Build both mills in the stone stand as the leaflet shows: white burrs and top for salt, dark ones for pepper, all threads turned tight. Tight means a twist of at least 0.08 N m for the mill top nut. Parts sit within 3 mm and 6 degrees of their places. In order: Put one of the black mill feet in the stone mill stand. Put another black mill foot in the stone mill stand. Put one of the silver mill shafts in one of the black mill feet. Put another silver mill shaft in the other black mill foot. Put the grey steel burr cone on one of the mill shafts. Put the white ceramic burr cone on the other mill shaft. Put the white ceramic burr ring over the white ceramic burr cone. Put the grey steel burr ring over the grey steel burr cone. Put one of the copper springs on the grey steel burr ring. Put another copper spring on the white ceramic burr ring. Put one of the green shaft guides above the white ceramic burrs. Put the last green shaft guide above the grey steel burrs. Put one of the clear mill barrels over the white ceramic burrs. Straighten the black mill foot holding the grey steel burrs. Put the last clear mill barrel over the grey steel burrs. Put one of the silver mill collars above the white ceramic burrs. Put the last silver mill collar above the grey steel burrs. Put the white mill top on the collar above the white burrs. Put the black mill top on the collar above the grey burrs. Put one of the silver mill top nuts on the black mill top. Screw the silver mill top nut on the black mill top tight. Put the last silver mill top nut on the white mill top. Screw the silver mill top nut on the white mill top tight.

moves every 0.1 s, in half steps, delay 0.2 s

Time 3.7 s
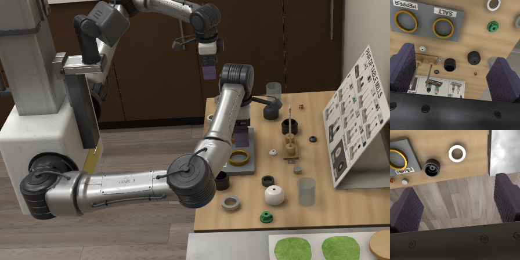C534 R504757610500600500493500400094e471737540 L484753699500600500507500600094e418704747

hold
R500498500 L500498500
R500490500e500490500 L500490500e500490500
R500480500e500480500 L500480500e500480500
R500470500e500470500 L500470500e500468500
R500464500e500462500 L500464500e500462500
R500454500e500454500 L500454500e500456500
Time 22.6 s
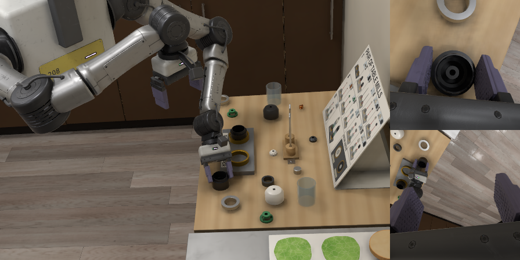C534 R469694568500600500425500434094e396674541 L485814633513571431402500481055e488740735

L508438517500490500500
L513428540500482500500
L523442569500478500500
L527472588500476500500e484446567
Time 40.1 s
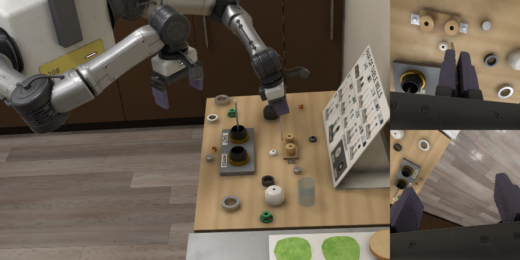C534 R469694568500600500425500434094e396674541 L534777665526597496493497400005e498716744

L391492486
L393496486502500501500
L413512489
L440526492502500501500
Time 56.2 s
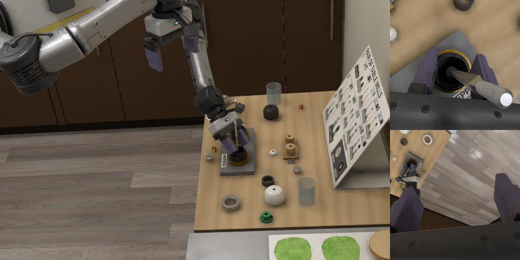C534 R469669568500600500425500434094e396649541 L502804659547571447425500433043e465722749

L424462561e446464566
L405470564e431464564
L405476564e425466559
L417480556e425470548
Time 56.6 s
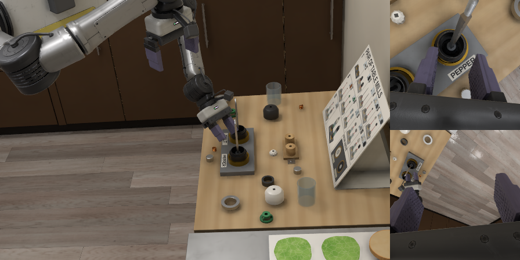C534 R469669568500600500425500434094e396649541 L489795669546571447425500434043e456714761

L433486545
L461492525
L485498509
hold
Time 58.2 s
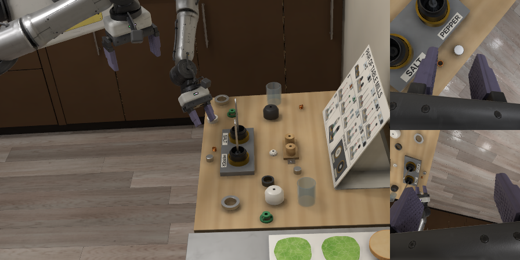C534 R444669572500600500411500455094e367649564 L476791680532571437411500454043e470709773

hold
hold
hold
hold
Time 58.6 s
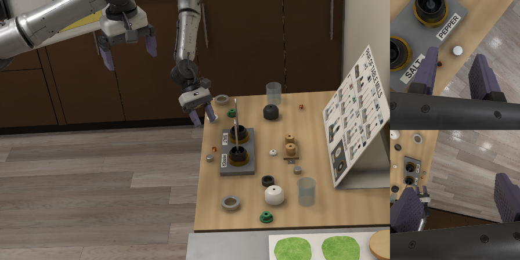C534 R444669572500600500411500455094e367649564 L476791679532571437411500455043e471709773

L494482519498502499491
L493462541
L508454569496504498500
L527458575494506498500
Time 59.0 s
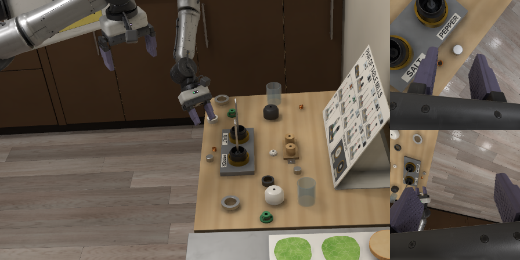C534 R444669572500600500411500455094e367649564 L475788683531570436410500455043e470704776

L530474561
L529492539501502498500e518462510
L527502523499500497500e600458469
L529500519496502498500e635452445
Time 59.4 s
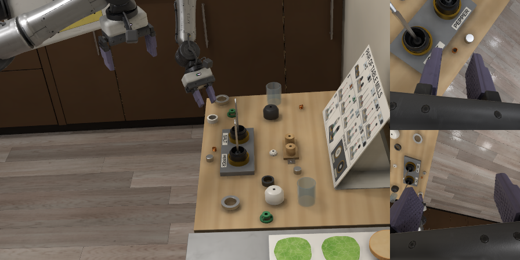C534 R444669572500600500411500455094e367649564 L480782695530569434409500458034e468692784

L531496520e616454443
L527500523498502499500e581464452
L546504529498502499500e577464448
L576508537496504498500e581462437
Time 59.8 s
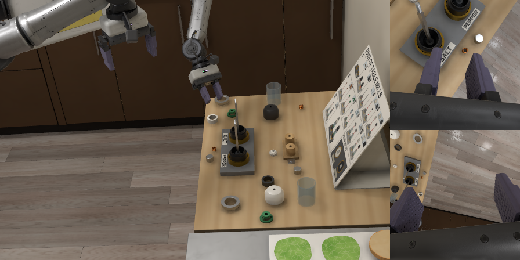C534 R444669572500600500411500455094e367649564 L486782700530567432409500460034e491683773

L598512531494506498500e582468426
L603514514494506498500e568480427
L600518484494506498500e543500445
L594524460496506498500e522518464
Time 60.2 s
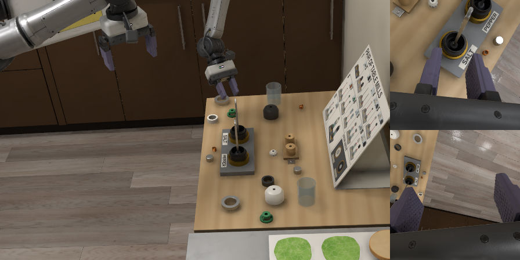C534 R444669572500600500411500455094e367649564 L504784705528564429407500463034e507677760

L576536439496504498500e497544486
L562546427496504498500
L546554419494506498500
L540556417494506498500
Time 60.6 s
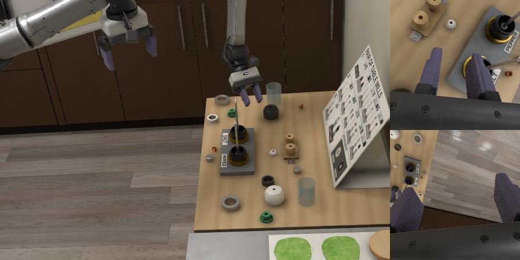C534 R444669572500600500411500455094e367649564 L520791694526562426406500467034e507685755

L534558417496506498500
L530560415496504498500
L522554423496504498500
L517546435
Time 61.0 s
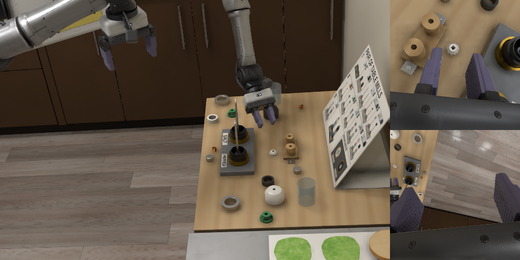C534 R444669572500600500411500455094e367649564 L528803677523558422404500471034e503703748

L513528460
L505512483500500500500
hold
hold
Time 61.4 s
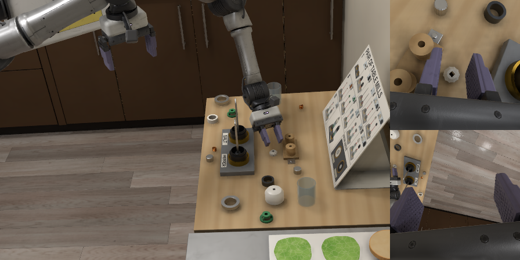C534 R444669572500600500411500455094e367649564 L531809667523557421404500472034e502712740

L498516499500508500500
L496532498500514500500
L495542496500514500500
L496540498500508500500
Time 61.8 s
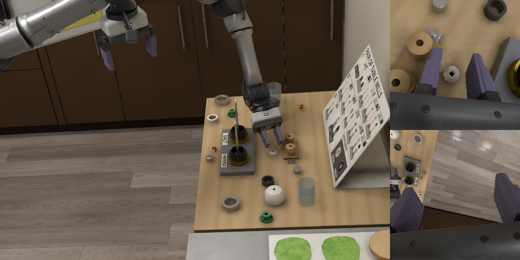C534 R444669572500600500411500455094e367649564 L530812668519557420403500477034e503713737

L497526501
L499510502
hold
hold
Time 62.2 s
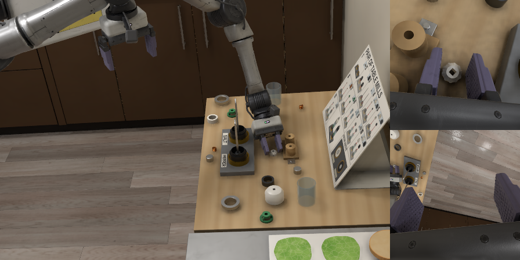C534 R444669572500600500411500455094e367649564 L530818667516557419402500481034e501717732

L501500498500500500480
hold
hold
hold
hold
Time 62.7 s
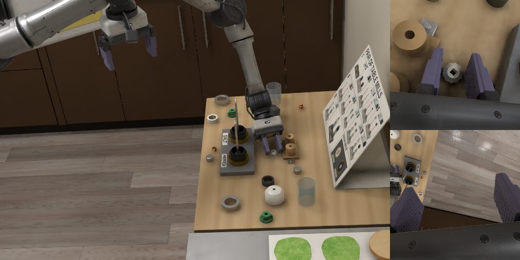C534 R444669572500600500411500455094e367649564 L530818667516557419402500481025e501717732

hold
L499496502
L499474502500498500500
L499448508500496500500
L496428529500490500500
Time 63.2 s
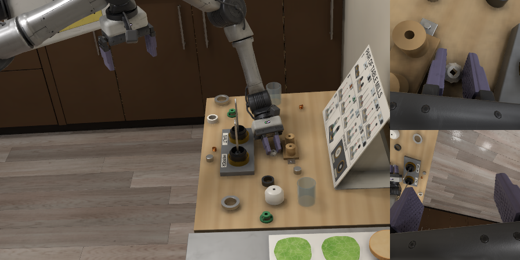C534 R444669572500600500411500455094e367649564 L530817667516557419402500481024e502716733

L490418548500484500500
L485414559500482500500
L485412559500482500500
L485414559498482499500
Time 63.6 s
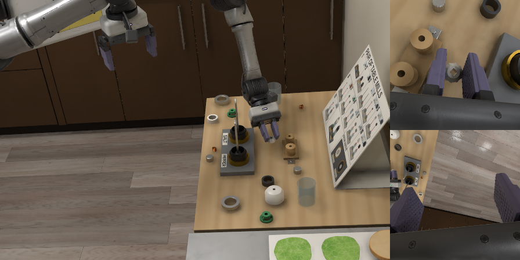C534 R444669572500600500411500455094e367649564 L528803674523558422404500472024e504702749

L481416559498482499500e524402530
L470418559498482499500e535398504
L458420552500482500500e551398468
L444428544500480500500e555412443
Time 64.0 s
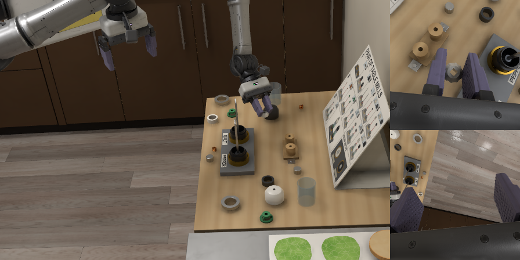C534 R444669572500600500411500455094e367649564 L524785686532558425408500460024e509681755

L432436536500480500500e540442448
L420448529498480499500e515474476
L414462524498482499500e495504507
L425490513498484499500e482530527
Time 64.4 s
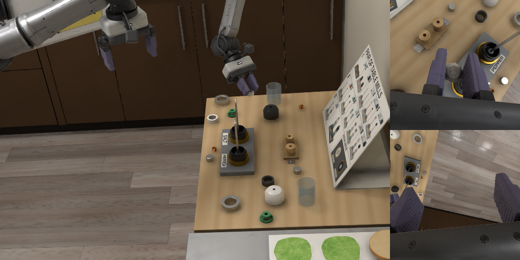C534 R444669572500600500410500455094e367649564 L512771695542558430414500449024e517668746

L443512510500486500500
L471516503
hold
hold
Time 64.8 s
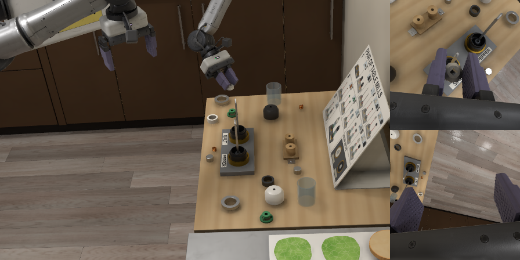C534 R444669572500600500411500455094e367649564 L498769697549558435420500440024e513674751

hold
L512502483500496500500
L525506467500492500500
L530508456500490500500
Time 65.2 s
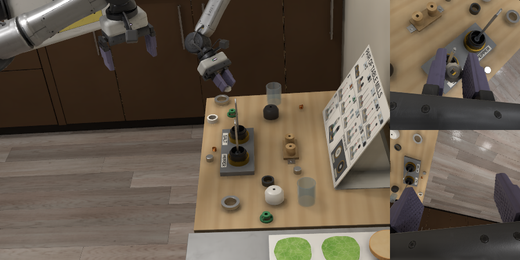C534 R444669572500600500411500455094e367649564 L498770697549558435420500440024e513675751

L527508462501490498500
L517512477
L506516492
L500520500
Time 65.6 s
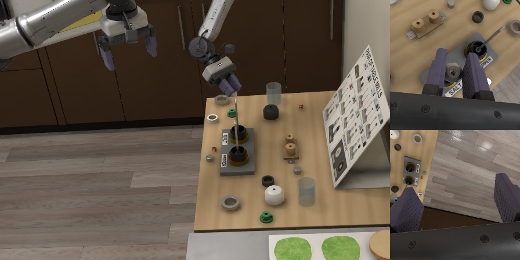C534 R444669572500600500411500455094e367649564 L504771689554557439425501434024e512679752

L499522502
L500522500
L500522500
L500524500
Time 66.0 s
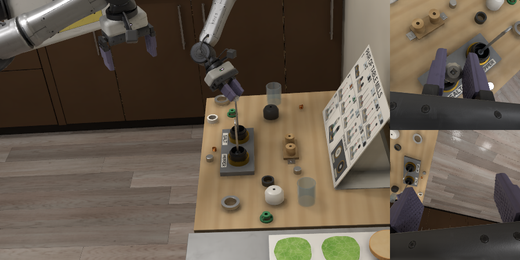C534 R444669572500600500411500455094e367649564 L504775689554557439425501434024e509683754

L499530502
L499548502
L500568500
L498584499
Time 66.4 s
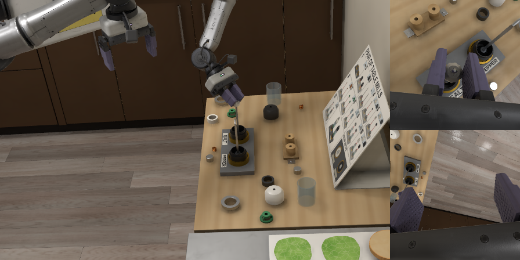C534 R444669572500600500411500455094e367649564 L504781689554557439425501434024e506689756

L498588499
L499576502
L499558502
L500532500
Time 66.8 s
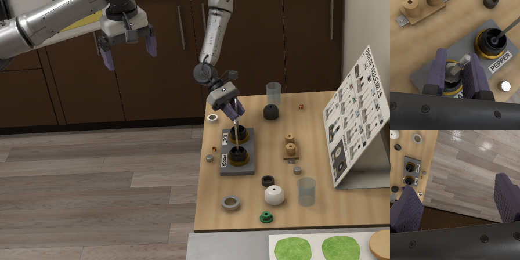C534 R444669572500600500411500455094e367649564 L504798689554557438425501434024e496704757

hold
hold
hold
hold
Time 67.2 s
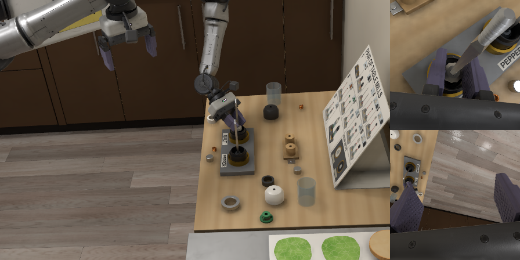C534 R444669572500600500411500455094e367649564 L504804689554557438425501434024e494707756

hold
hold
L500500500500500500534
hold
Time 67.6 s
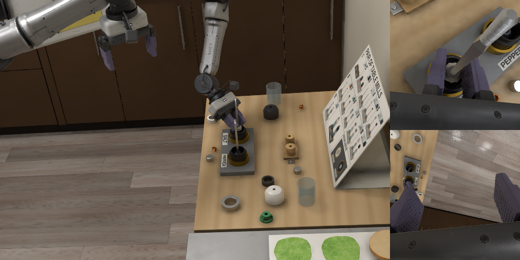C534 R444669572500600500411500455094e367649564 L504804689554557439425501434024e494707756

hold
hold
hold
hold
hold
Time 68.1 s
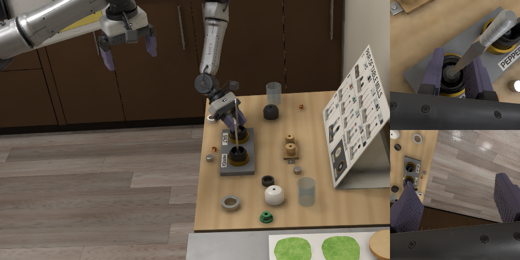C534 R444669572500600500411500455094e367649564 L504804689554557439425501434039e494707756

hold
hold
hold
L498496504
L486484518
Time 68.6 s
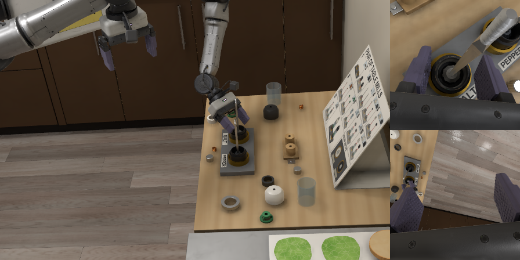C534 R444669572500600500411500455094e367649564 L504804689554557439425501434058e494707756

L472470536500498500500
L465474550501486503500
L467484557504472506500
L469498561506464507500
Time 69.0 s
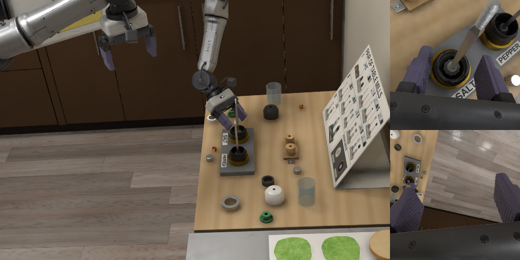C534 R444669572500600500411500455094e367649564 L500800694555558439426501433058e495703760

L471506564506462507500
L472512566506462507500
L470512565506464507500
L470512565503464508500
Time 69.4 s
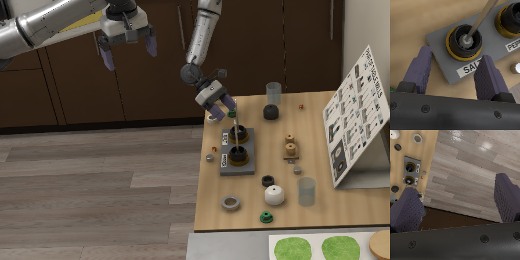C534 R444669572500600500411500455094e367649564 L494800706565563457444500417058e489703765

L470512565503462508500
L470512565503462508500
L471514562503466508500
L479528543501474507500
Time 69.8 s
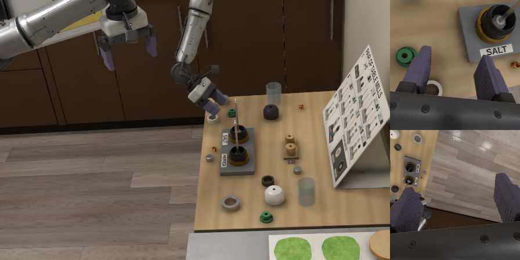C534 R444669572500600500411500455094e367649564 L487802720570567476468500405058e482704769

L490540524502484505500
L495532507501492503500
hold
hold
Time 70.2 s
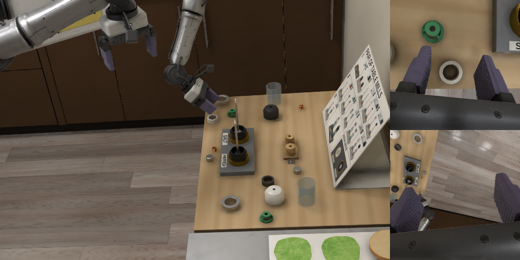C534 R444669572500600500411500455094e367649564 L484808727570571488484500401058e477708770

hold
L501518498
L501536498
L500544496
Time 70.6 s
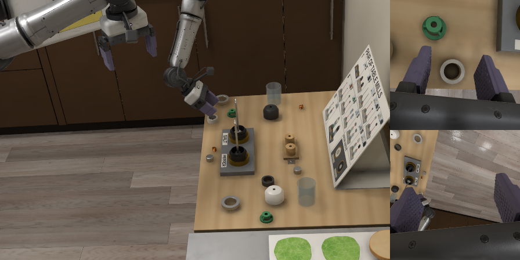C534 R444669572500600500411500455094e367649564 L483809728570571489484500401058e476709770

L499538497
L501522498
L500508500
hold
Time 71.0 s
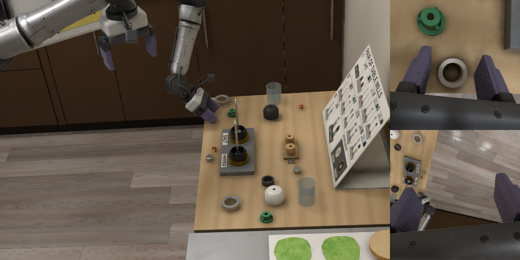C534 R444669572500600500411500455094e367649564 L484817727570571489484500401058e473714768

hold
L498500499500500500470
hold
hold
hold
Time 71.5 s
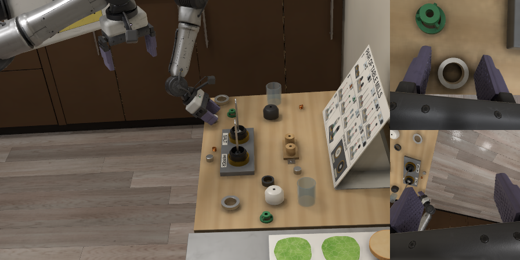C534 R444669572500600500411500455094e367649564 L484817727570571489484500401058e473714768

hold
hold
hold
hold
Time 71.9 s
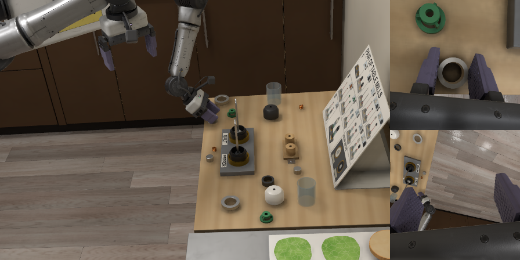C534 R444669572500600500411500455094e367649564 L484817727570571489484500401039e473714768

L500496500
L501472498
L505444493
L514420478
L520408463e557448499
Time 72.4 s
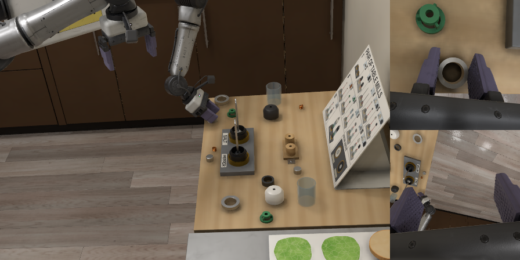C534 R444669572500600500411500455094e367649564 L483814727570571489484500401038e475710769

L523402451
L528402449
L527406446
L529408443
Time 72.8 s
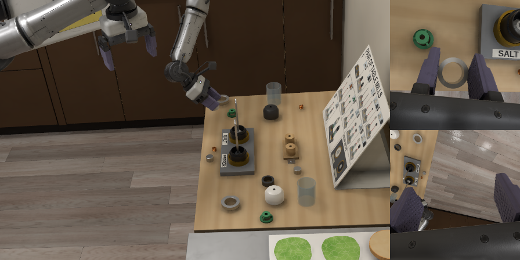C534 R444669572500600500411500455094e367649564 L487795719569571489484500401038e487699768

L532414435
L536420431
L540432422
L546448418
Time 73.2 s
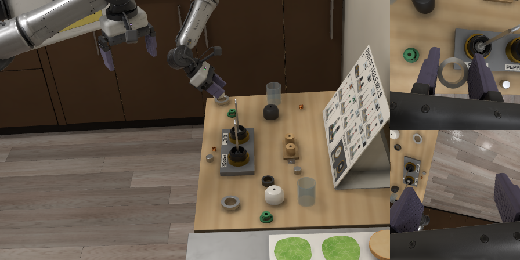C534 R444669572500600500411500455094e367649564 L494777707570571489484500401038e499691763

L548474429
L545498450
L528506475
hold
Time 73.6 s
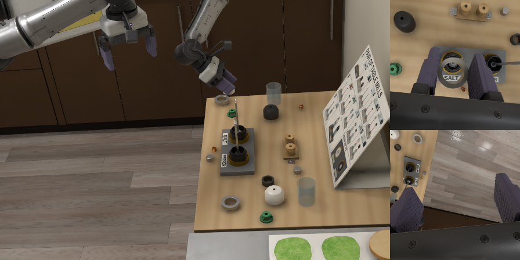C534 R444669572500600500411500455094e367649564 L503768692570571489484500401038e504691757

L500500500
hold
L500504500
L500528500
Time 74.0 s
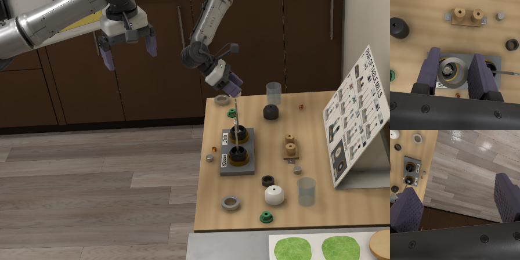C534 R444669572500600500411500455094e367649564 L505769690570571489484500401038e504691757

L500556500
L497582501
L498592499
L498598499499500502500
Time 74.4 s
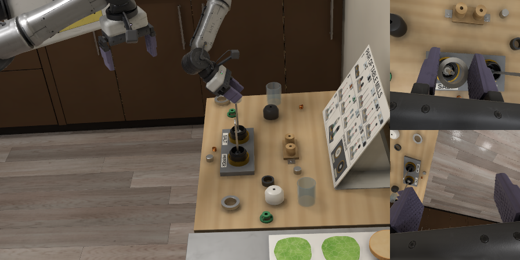C534 R444669572500600500411500455094e367649564 L506779690570571489484500401038e499700758

L498594499
L499580502
L499560502
L499540502
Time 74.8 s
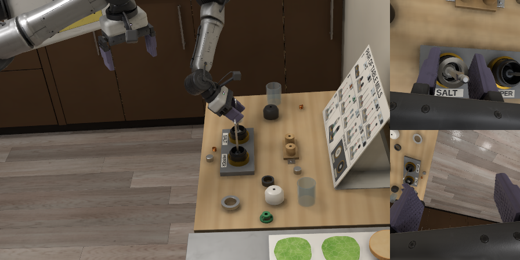C534 R444669572500600500411500455094e367649564 L505798690570571489484500401038e490712756

L500526500
L500514500
hold
hold
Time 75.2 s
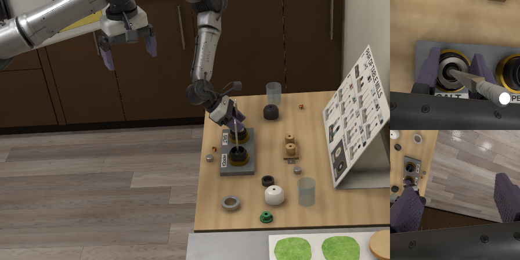C534 R444669572500600500411500455094e367649564 L505804690569571489484500401038e487716755

L500500500500500500520
hold
hold
hold
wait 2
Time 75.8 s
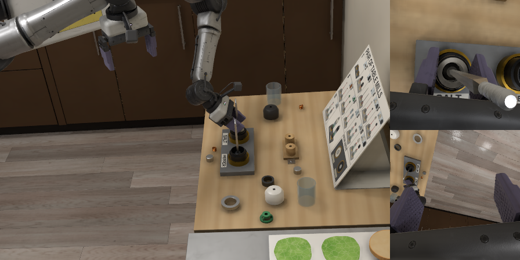C534 R444669572500600500411500455094e367649564 L505804690569571489484500401050e487716755

L496496500
L480478502
L467456505500504500500
L489430495500524500500
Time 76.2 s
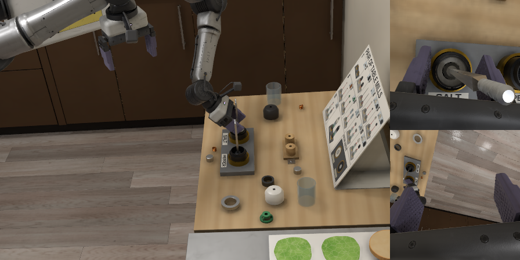C534 R444669572500600500411500455094e367649564 L504803690569571489484500401058e487716755

L525410482500546500500
L557402470501564498500
L564406467501572498500
L567410461500576500500
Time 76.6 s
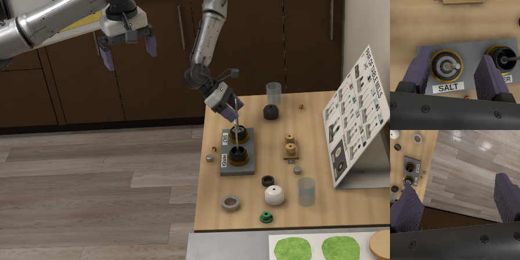C534 R444669572500600500411500455094e367649564 L506786688564571470458500409058e501697756

L565418454500578500500
L559444434500578500500
L546480418499576502500
L525524413499574502500
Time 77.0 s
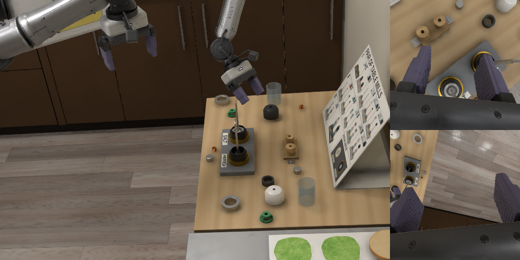C534 R444669572500600500411500455094e367649564 L520770678539571441417501445058e519667743

L504560419500572500500
L492572427500554500500
L492566431500532500500
L497560431498518499500
